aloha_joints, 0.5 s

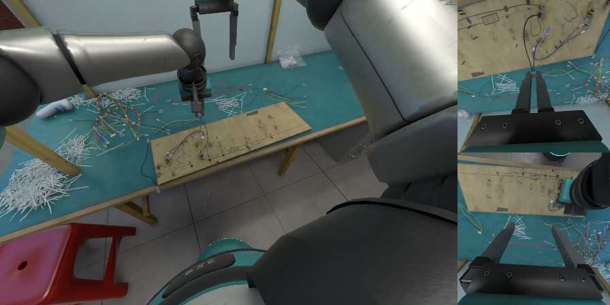R joints 103 24 -86 51 94 -104 29, 532 -170 1036, 0 0 -100, 0 100 0, 80. L joints 93 3 -101 75 78 -73 70, 500 -85 886, 33 -4 -94, 10 100 0, 9. Torso joints 189. Camera 78 -27 1228, 55 -21 -81, -37 -93 0
[1.631, 0.048, -1.763, 1.301, 1.364, -1.270, 1.214, 0.11, 1.797, 0.412, -1.505, 0.898, 1.637, -1.822, 0.502, 1.00, 0.189]

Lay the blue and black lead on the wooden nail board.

[1.464, -0.146, -1.855, 0.986, 1.309, -1.111, 1.105, 0.00, 1.798, 0.412, -1.504, 0.897, 1.637, -1.823, 0.501, 1.00, 0.188]
